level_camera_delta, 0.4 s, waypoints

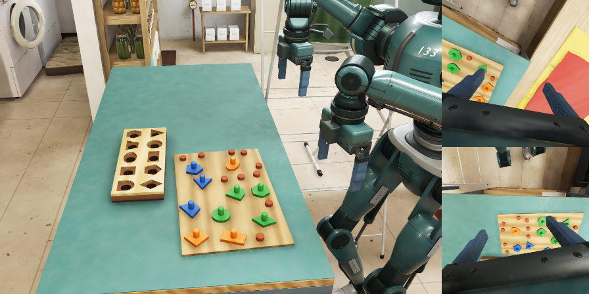R 195 482 1098, 0 100 0, 34 0 -94, 110. L 243 517 736, 0 100 0, 34 0 -94, 110. Base. Camera 755, 0 53 85, 100 0 0

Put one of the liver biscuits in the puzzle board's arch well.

R501500501500500500500 L501499501500500500500 B505501513
